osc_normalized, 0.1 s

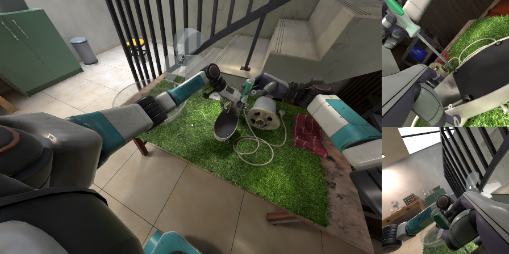R 627 93 270, -71 66 -24, 62 75 24, 10, tips 15 33 121, 20 60 122, 4 56 121, -13 56 119, -27 56 107. L 698 131 94, 20 -15 -97, -13 97 -18, 71, tips 15 -7 122, 21 -96 121, 4 -89 123, -13 -87 119, -28 -88 105. Camera 175 42 544, 53 35 -77, 55 -84 0

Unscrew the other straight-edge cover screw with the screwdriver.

[0.002, 0.001, 0.003, 0.026, 0.000, -0.116, 1.00, 0.000, 0.000, 0.000, 0.000, 0.000, 0.000, 0.000, 0.000, 0.000, 0.000, 0.000, 0.000, 0.000, 0.000, 0.000, 0.000, 0.000, 0.000, 0.000, 0.000, 0.000, -0.20, 0.000, 0.000, 0.000, 0.000, 0.000, 0.000, 0.000, 0.000, 0.000, 0.000, 0.000, 0.000, 0.000, 0.000, 0.000]
